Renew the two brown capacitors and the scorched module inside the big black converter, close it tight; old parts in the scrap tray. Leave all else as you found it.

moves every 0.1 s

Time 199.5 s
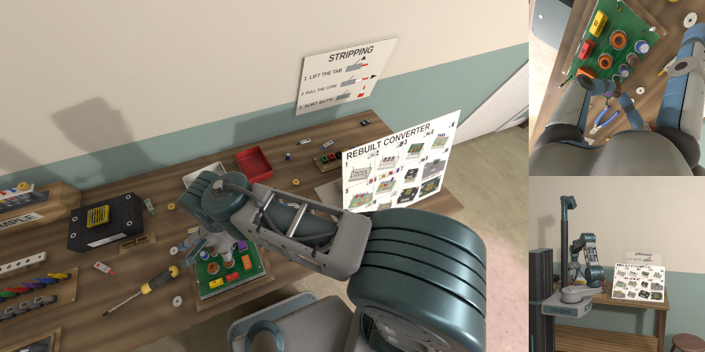C558 R477644289500600500483500599013t500484656i620500642m500516656r380500642e536553256 E570558

R500491500
hold
hold
R499500500
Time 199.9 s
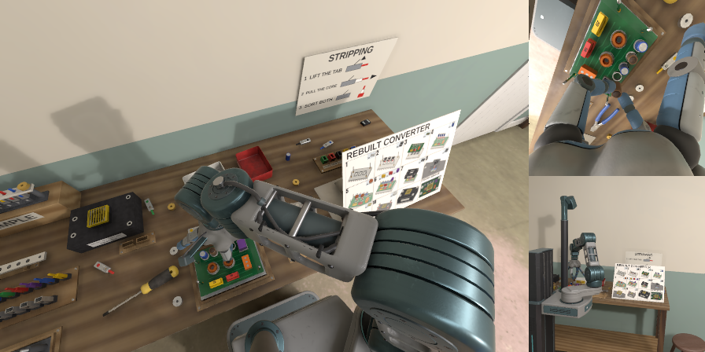C558 R477642289500600500483500599013t500484656i620500642m500516656r380500642e536553256 E570558

hold
hold
hold
R499495504500502500500
R497488511500504500500
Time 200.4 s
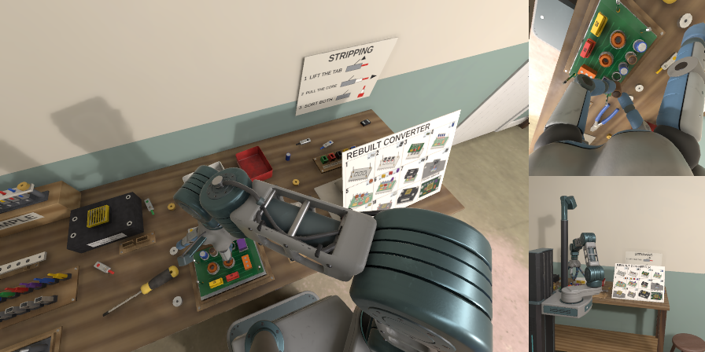C558 R476641289500600500484500599013t500484656i620500642m500516656r380500642e536553256 E570558

R494480521500507500500
R491475530500510500500
R488476540500513500500
R485480548500516500500
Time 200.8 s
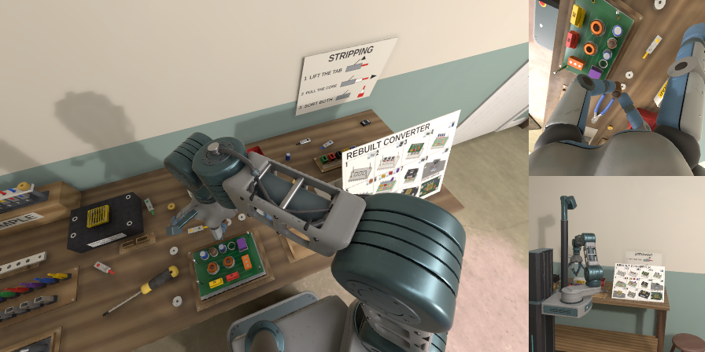C558 R473632301500600500498500600013t500484656i620500642m500516656r380500642e532554262 E570558

R483489554500517500500
R482496557501518500500
R482502558501518500500
R482506556501518500500
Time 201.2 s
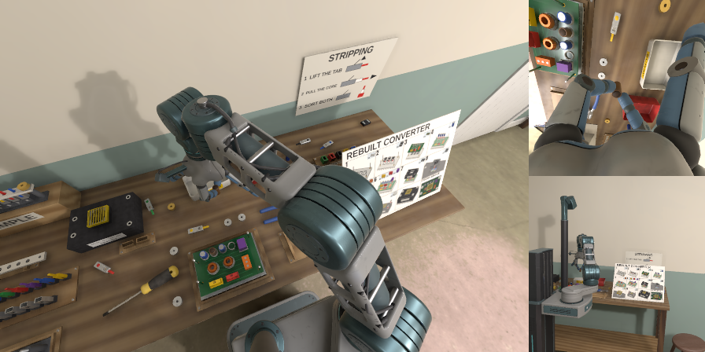C558 R467629321500600499520501598013t500484656i620500642m500516656r380500642e519562276 E570558

R484517552501517500500
R486527545501515500500
R488534537501513500500
R490536529501511501500
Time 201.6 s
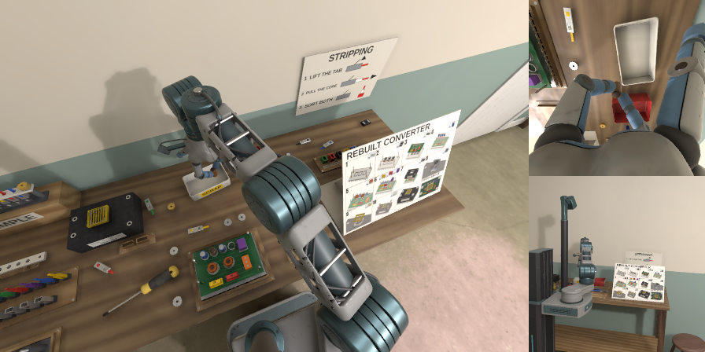C558 R460638343501600499544501590013t500484656i620500642m500516656r380500642e506576289 E570558

R493530520501507501500
R496520513501504501500
R498510506501502500500
R499503502
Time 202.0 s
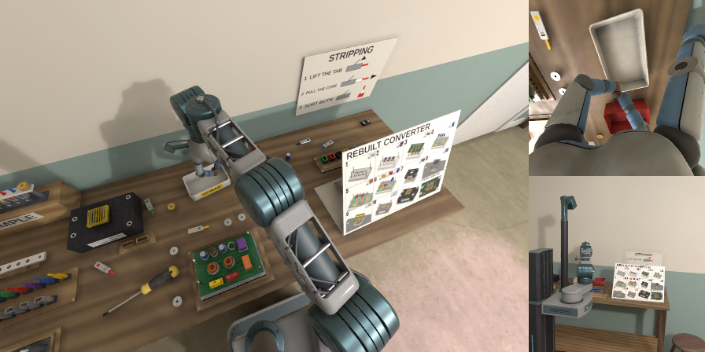C558 R458648349500600499550501586013t500484656i620500642m500516656r380500642e503582293 E570558

R500500500501500500500
hold
hold
hold
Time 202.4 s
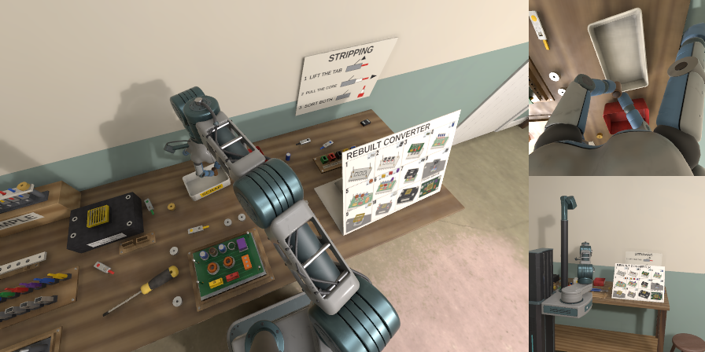C558 R458648349500600500550500586013t500484656i620500642m500516656r380500642e503582292 E570558

R498503500500502500500
R497508501500503500500
R496515502500505500500
R497521503500505500500
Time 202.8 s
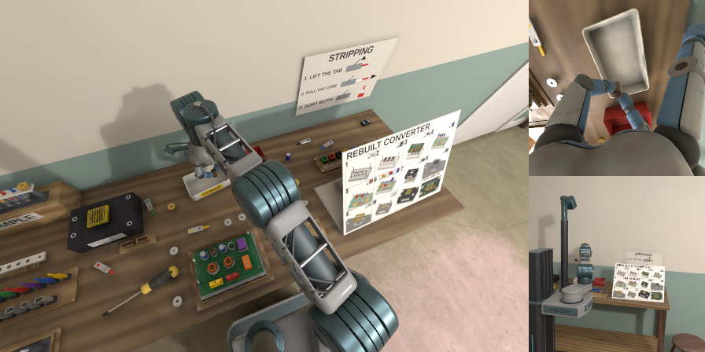C558 R457652350500600500555500584013t500484656i620500642m500516656r380500642e502584293 E570558

R498525502500504500500
R498526501500503500500e500512502
R499522500e501511502
R500517500
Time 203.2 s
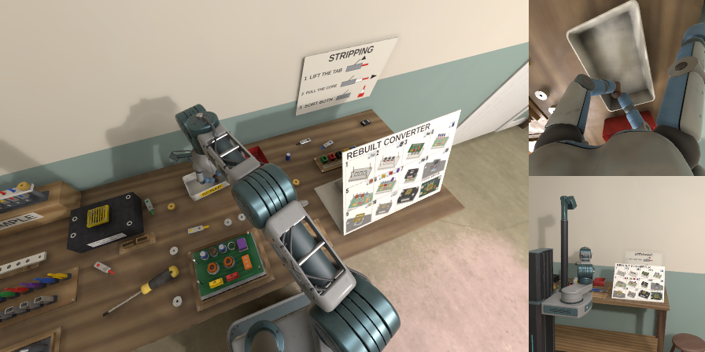C558 R456662350500600499558500582013t500484656i620500642m500516656r380500642e501589294 E570558

R500510500
R500505500
R500502500
hold
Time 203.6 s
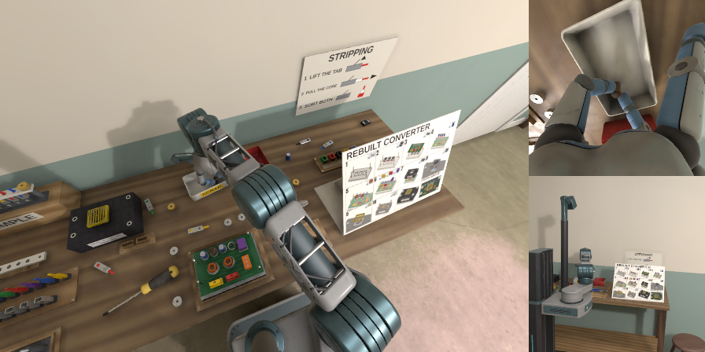C558 R456664350500600500558500582013t500484656i620500642m500516656r380500642e501590295 E570558

R500500500
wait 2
R500499500t500504498i501500499m500492496r499500499
R500498500t500501500i499500500m500501500r501500500
R500495500t500498500i499500500m500502500r501500500
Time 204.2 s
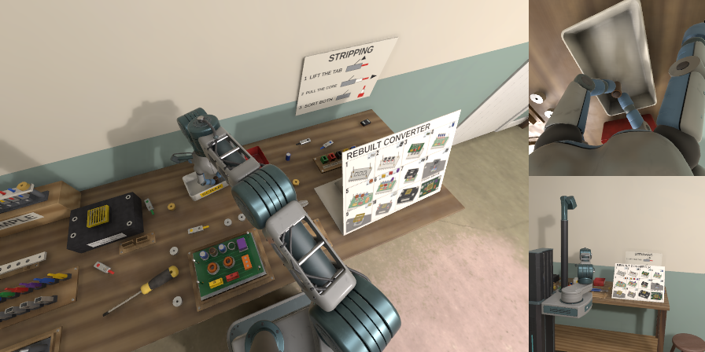C558 R456664350500600499558500582015t500483657i620500642m500517657r380500642e501590295 E570558

R501491500t500496500i500500501m500504500r500500501
R504485501t500495500m500503500
R509482503t500497500i501500500m500503500r499500500
R521482507501500501500t500497500i502500498m500503500r498500498
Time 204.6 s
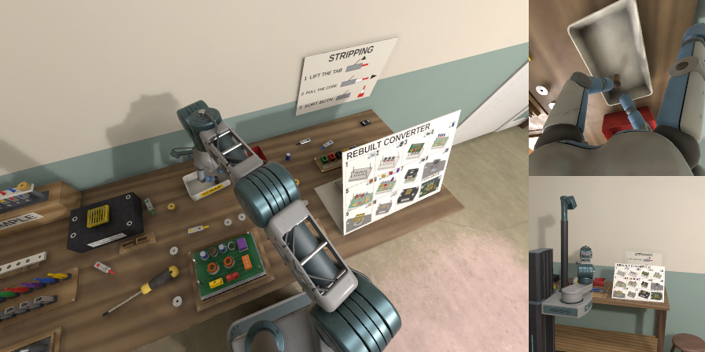C558 R459658351500600500558500582023t500479656i620500642m500521657r380500642e502587294 E570558

R533486512t500498501i503500497m500503501r497500497
R546490517501500502500t500498501i503500497r497500497
R552494519501500502500
R556496521t500499500m500501500r498500498
